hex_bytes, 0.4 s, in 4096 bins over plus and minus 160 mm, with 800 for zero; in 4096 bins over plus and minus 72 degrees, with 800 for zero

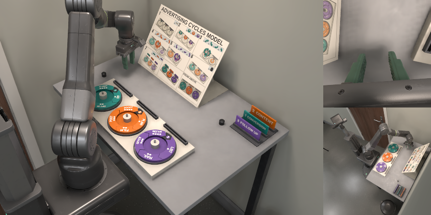R -152 973 1341, 0 100 0, -54 0 -84, 39. Base. Camera 1040, 0 68 73, 100 0 0

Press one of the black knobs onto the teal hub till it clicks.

4F55758027F980D8A7A55800800800
